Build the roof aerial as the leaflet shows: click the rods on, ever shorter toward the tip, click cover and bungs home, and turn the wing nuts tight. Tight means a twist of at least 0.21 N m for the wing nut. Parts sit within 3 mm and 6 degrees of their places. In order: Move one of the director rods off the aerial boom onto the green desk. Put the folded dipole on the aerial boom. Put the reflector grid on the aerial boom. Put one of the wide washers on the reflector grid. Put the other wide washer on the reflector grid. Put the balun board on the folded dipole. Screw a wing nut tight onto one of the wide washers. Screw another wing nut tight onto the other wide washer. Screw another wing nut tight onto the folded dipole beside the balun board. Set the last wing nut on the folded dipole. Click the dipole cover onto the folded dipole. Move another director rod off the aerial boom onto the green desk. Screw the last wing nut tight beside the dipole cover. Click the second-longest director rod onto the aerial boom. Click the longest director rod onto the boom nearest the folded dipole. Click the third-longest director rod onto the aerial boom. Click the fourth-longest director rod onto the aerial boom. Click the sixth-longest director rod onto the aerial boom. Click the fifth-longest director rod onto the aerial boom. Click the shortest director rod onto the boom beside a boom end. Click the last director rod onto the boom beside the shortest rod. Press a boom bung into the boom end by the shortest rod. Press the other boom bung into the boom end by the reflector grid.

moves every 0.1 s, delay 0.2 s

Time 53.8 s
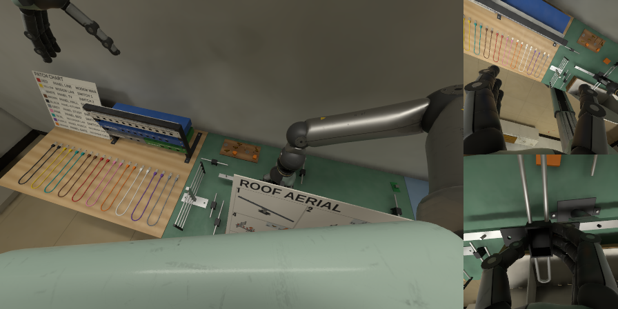C559 R547672316502600500596498473034t500473644i523524646m500525646r477524646e608563309 L409558357500600499600500506126t500576645i523426647m500426647r477426647e405488281

R500501499
hold
hold
R500499498
R501499498
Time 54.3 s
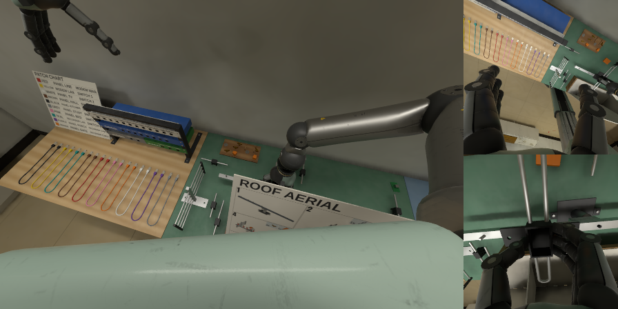C559 R547673316502600500596498473034t500473644i523524646m500525646r477524646e608563310 L409558357500600500600500506126t500576645i523426647m500426647r477426647e405488282

R501499498
R501498497
hold
R500500498
R500501499
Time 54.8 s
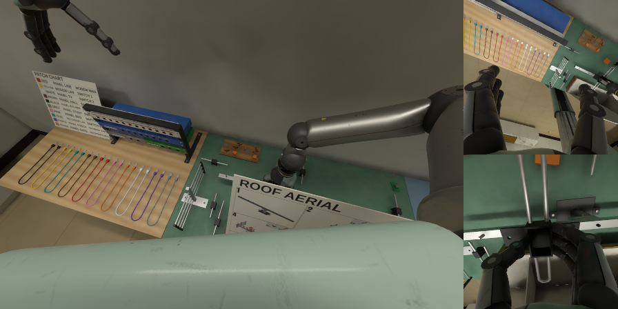C559 R547672315502600500596498473034t500473644i523524646m500525646r477524646e608563309 L409558357500600499600500506126t500576645i523426647m500426647r477426647e405488281

R500501499
Rt500532487i500478491m500482494
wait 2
R500499499
R500498499
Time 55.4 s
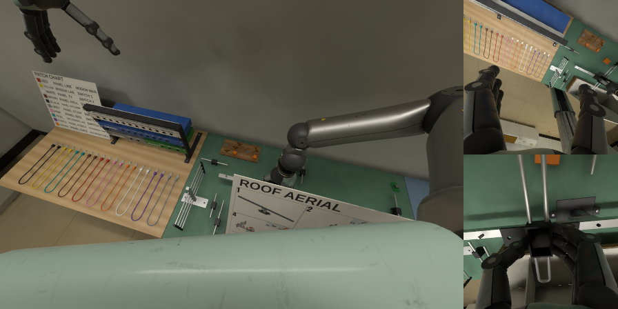C559 R547673315502600500596498473034t500473644i523524646m500524646r477524646e608563309 L409558357500600500600500506126t500576645i523426647m500426647r477426647e405488282

R500498499
R499497499
R498497499
R498498499501500499500
